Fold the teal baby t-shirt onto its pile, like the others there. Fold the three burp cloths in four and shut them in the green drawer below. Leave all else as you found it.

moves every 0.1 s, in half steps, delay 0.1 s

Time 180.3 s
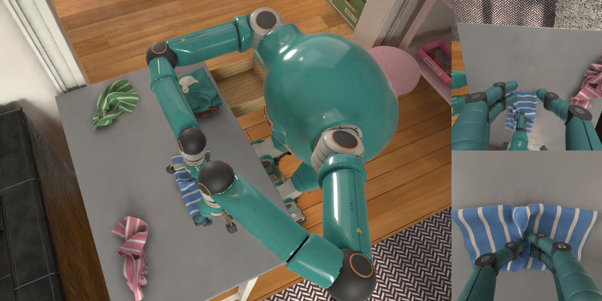C560 R482755371500600501459499591000t500490646i512504647m488507647e456695440 L499717325500600500409500459030t500524645i512478647m488478647e558665281

hold
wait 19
R500494500
R500484500
R500470500
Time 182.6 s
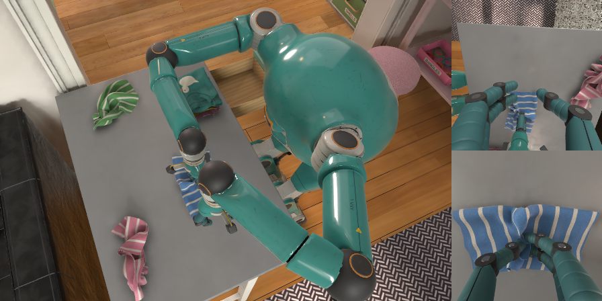C560 R482754371500600501459499591000t500491645i512503646m488507647e456694440 L499717325500600500409500459030t500524645i512478647m488478647e558665281

R500460500
R500452500
R500450500
R500448500
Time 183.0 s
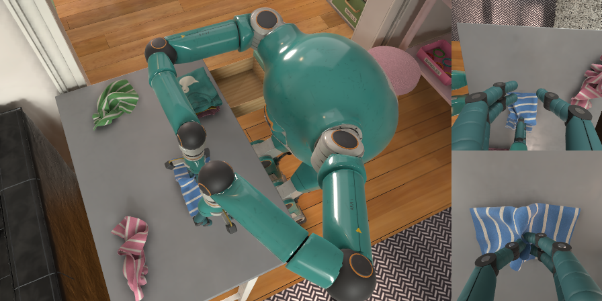C560 R482746371500600501459499591000t500491645i512503646m488507647e456689440 L499717325500600500409500459030t500524645i512478647m488478647e558665281

R499450498
R499450498
R500450500
R500448500
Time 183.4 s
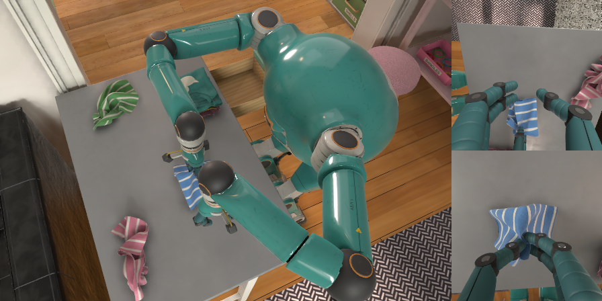C560 R482735371500600501459499591000t500491645i512503646m488507647e457683440 L499717325500600500409500459030t500524645i512478647m488478647e558665281

R500450500
R500452500
R500460500
R500470500
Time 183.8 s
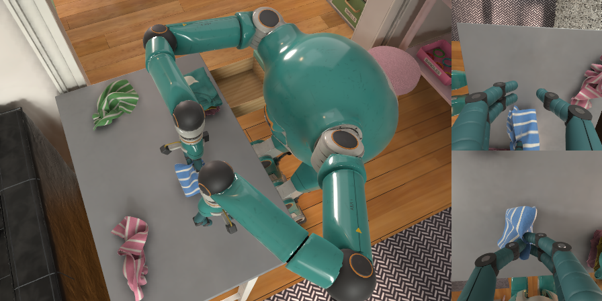C560 R482724371500600501459499591000t500491645i512503646m488507647e457677439 L499717325500600500409500459030t500524645i512478647m488478647e558665281

R500482500e501482502
R498490499
hold
hold
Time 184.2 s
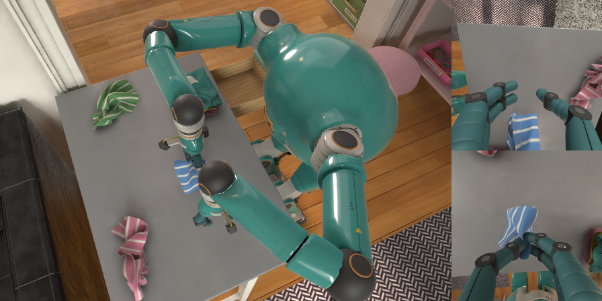C560 R481721371500600501459499591000t500491645i512503646m488507647e458675439 L499717325500600500409500459030t500524645i512478647m488478647e558665281

hold
hold
hold
hold
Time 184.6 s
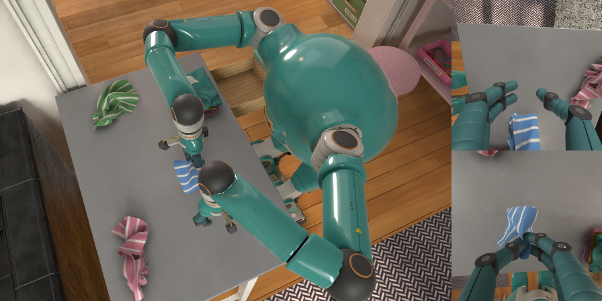C560 R482721371500600501459499591000t500491645i512503646m488507647e458675439 L499717325500600500409500459030t500524645i512478647m488478647e558665281

hold
R499508504498500499500
R498516508496500499500
R494526515493500496500
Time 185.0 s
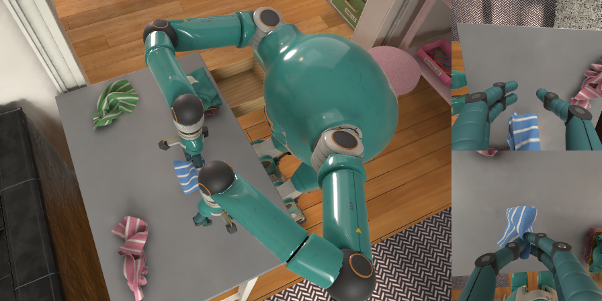C560 R481722371500600500459500591000t500491645i512503646m488507647e457676441 L499717325500600500409500459030t500524645i512478647m488478647e558665281

R491532520489500495500
R489536526489500495500
R488534530489500495500
R486534531489500495500
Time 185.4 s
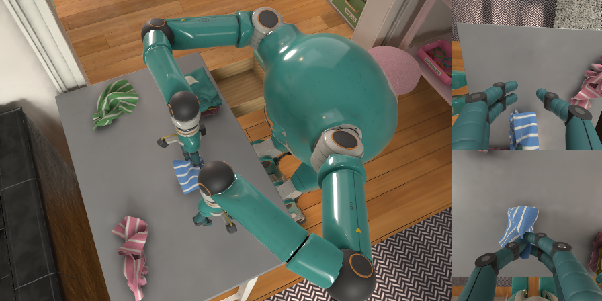C560 R480729376503600493459508591000t500491645i512503646m488507647e454682451 L499717325500600500409500459030t500524645i512478647m488478647e558665281

R485532533487500493500
R484532535487500493500
R484532535489500495500
R484532535487500494500
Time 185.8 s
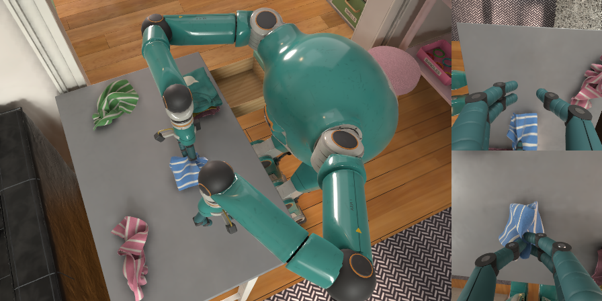C560 R476736383508598484460518590000t500491645i512503646m488507647e452689464 L499717325500600500409500459030t500524645i512478647m488478647e558665281

R485534533485500494500
R484534535486500492500
R484532535486500492500
R483530535485500494500
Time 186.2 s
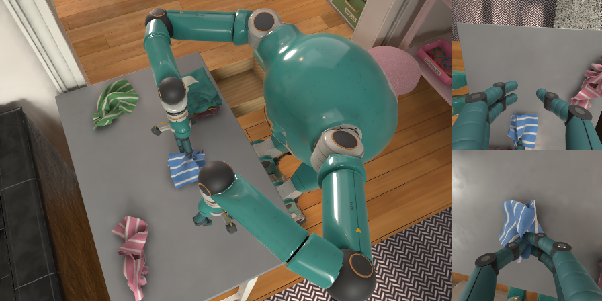C560 R473743390512596474461529588000t500491645i512503646m488507647e453696480 L499717325500600500409500459030t500524645i512478647m488478647e558665281

R484530535485500494500
R484530535485500494500
R485528533486500492500
R486524531487500493500
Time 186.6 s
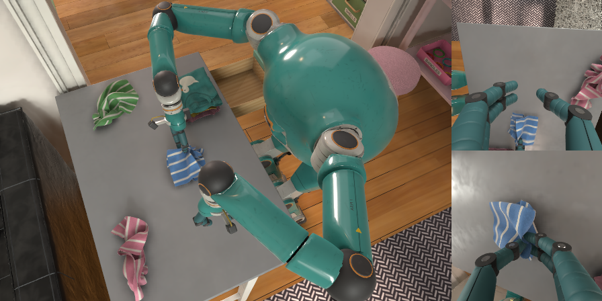C560 R470749397516592463463540584000t500491645i512503646m488507647e457700494 L499717325500600500409500459030t500524645i512478647m488478647e558665281

R487518527489500495500
R492514521490500497500
R494510513494500498500
R496504507
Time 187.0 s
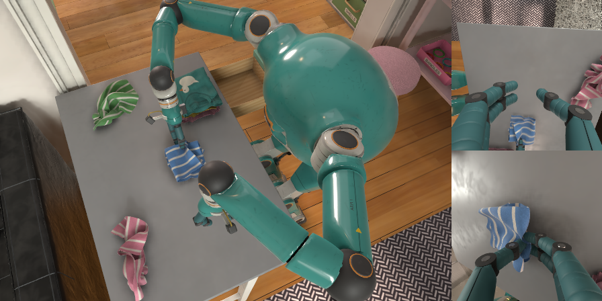C560 R468753402520588456464548580000t500491645i512503646m488507647e460702502 L499717325500600500409500459030t500524645i512478647m488478647e558665281

R498502501498500499500
R500500500
hold
hold
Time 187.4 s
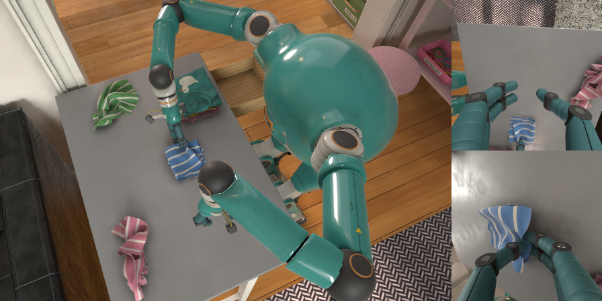C560 R467753403520587455464549580000t500491645i512503646m488507647e461702503 L499717325500600500409500459030t500524645i512478647m488478647e558665281

R497502503
R494502509
R490500516
R487500519
